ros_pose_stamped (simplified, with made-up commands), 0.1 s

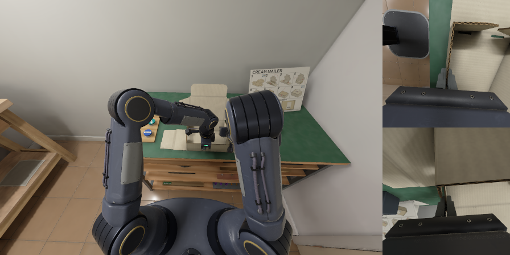R 550 -191 61, 76 0 -65, 0 100 0, 3. L 428 -57 41, -1 0 -100, 100 0 -1, 3. Base. Camera 48 3 655, 65 2 -76, 3 -100 0
right_pose: {position: {x: 0.5499, y: -0.1908, z: 0.0608}, orientation: {x: 0.001, y: 0.910, z: 0.001, w: 0.416}}
right_gripper: {position: 0.0030}
left_pose: {position: {x: 0.4275, y: -0.0573, z: 0.0406}, orientation: {x: -0.707, y: -0.707, z: 0.005, w: 0.002}}
left_gripper: {position: 0.0029}
base: {forward: 0.0000, left: 0.0000, turn_left: 0.000}

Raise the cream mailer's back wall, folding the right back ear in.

right_pose: {position: {x: 0.5417, y: -0.1891, z: 0.0387}, orientation: {x: -0.004, y: 0.917, z: -0.001, w: 0.399}}
right_gripper: {position: 0.0037}
left_pose: {position: {x: 0.4309, y: -0.0576, z: 0.0345}, orientation: {x: -0.704, y: -0.711, z: 0.000, w: -0.001}}
left_gripper: {position: 0.0000}
